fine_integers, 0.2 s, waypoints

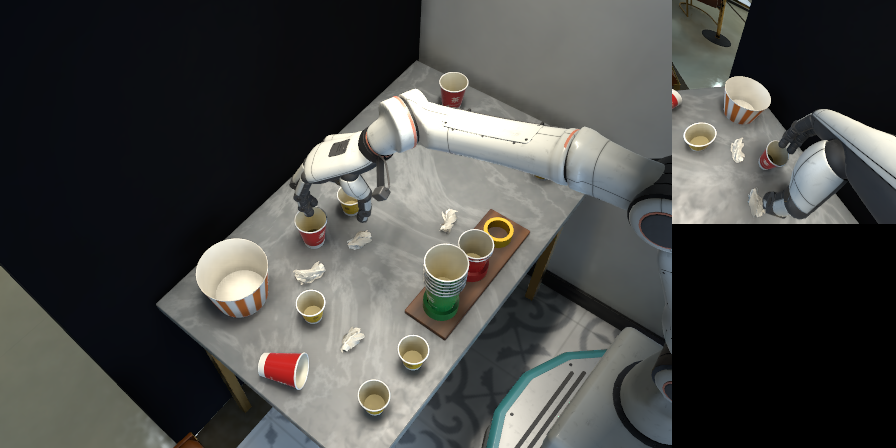R 725 135 137, 0 0 -100, 90 43 0, 84, tips 21 14 177, 34 119 178, 9 119 178, -14 57 94, -31 56 85. Base. Camera 178 628 1152, 42 -38 -82, -74 -67 -7
72471,13480,13665,-16731,-26542,36,8377,2119,1359,17702,3395,11860,17849,927,11872,17843,-1392,5676,9372,-3055,5578,8469,0,0,0

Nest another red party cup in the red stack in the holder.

76335,15441,12129,-16963,-26510,-213,8419,2138,1381,17701,3392,11805,17849,924,11890,17847,-1398,5675,9373,-2992,5566,8408,7,-4,0
